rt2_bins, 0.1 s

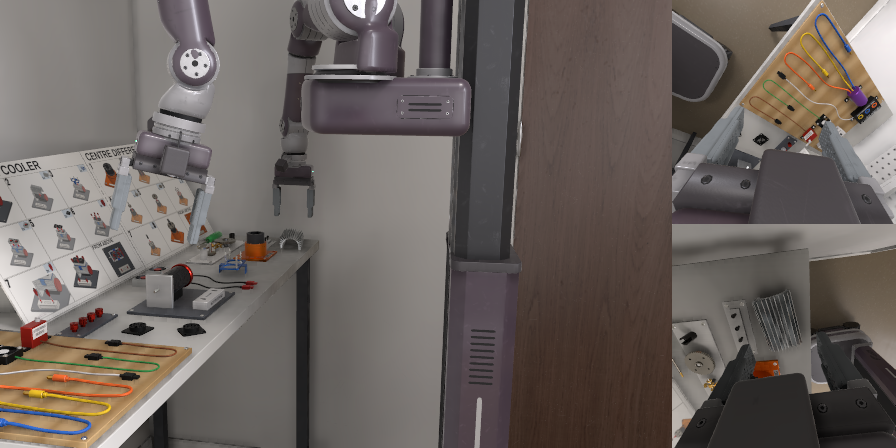R 283 -558 855, 1 -2 -100, -100 -1 -1, 77. L 312 299 979, 23 10 -97, 86 45 25, 94. Base. Camera -41 1166 1159, 12 -97 -19, -99 -12 1

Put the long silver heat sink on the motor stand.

0 128 127 127 128 126 131 46 128 128 128 128 128 128 0 128 128 128
